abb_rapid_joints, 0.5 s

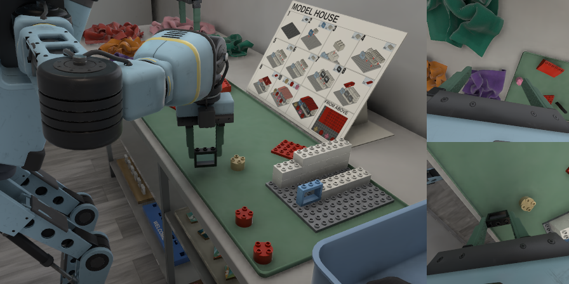R joints 111 94 -90 136 86 -85 -30, 322 -402 57, 1 0 -100, 95 -31 1, 47. L joints 135 40 -103 87 104 -89 46, 564 241 162, 0 0 -100, 0 -100 0, 110. Torso joints 401. Base. Camera 21 -1059 490, 38 78 -50, 90 -44 0
T_ROB_R: MoveAbsJ [110.6,93.5,-89.5,135.6,85.8,-85.0,-29.7], vmax, fine, tool0;
T_ROB_R: g_MoveTo 46.7;
T_ROB_L: MoveAbsJ [134.8,39.6,-103.2,87.2,103.6,-88.9,46.0], vmax, fine, tool0;
T_ROB_L: g_MoveTo 110.0;
Set_torso [401.1];
Set_base [0.0,0.0,0.0];

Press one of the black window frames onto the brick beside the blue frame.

T_ROB_R: MoveAbsJ [114.8,89.4,-80.5,120.5,93.3,-95.9,-45.5], vmax, fine, tool0;
T_ROB_R: g_MoveTo 37.1;
Set_base [0.0,0.2,0.0];
